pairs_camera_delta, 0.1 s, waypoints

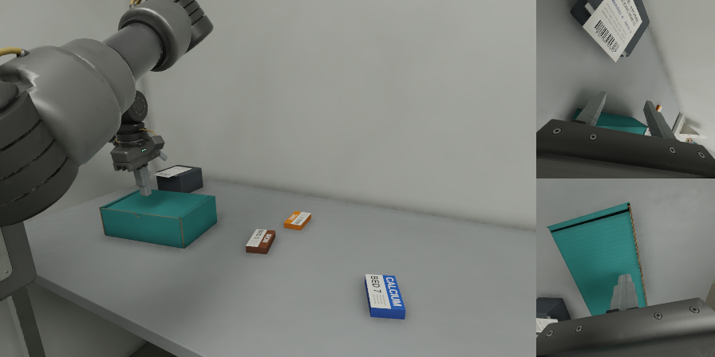R -303 29 871, 8 92 39, -34 40 -85, 0. L -349 -42 1091, 68 63 37, 73 -63 -27, 66. Base. Camera 403, -4 -96 -29

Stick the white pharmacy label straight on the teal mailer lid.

R: position x=+0 y=+0 z=+0 rotation rx=+0.3 ry=+0.0 rz=+0.3 | L: position x=-11 y=-9 z=+14 rotation rx=-4.2 ry=-15.2 rz=-8.5 | base forward=+0 left=+0 turn_left=+0.0
